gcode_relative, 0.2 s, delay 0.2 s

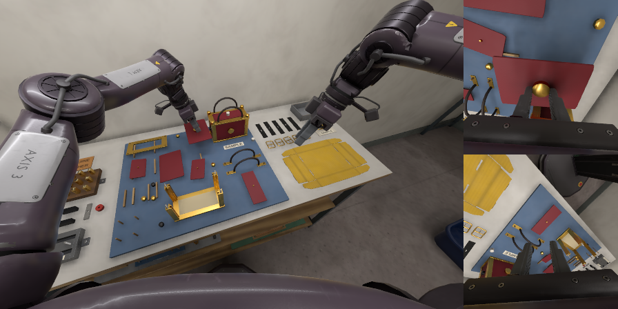R 481 -205 248, -9 39 -92, -89 38 25, 30. L 678 152 122, 4 -29 -96, 94 34 -6, 28. Base. Head 0 50. Camera 135 -2 588, 64 0 -77, 0 -100 0

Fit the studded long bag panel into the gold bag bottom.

T1 G91 G1 X20.0 Y47.8 Z15.7 A-0.6 B7.2 C-7.8 S29.6
T2 G91 G1 X-23.9 Y-21.6 Z20.5 A-7.7 B-4.1 C2.4 S0.0
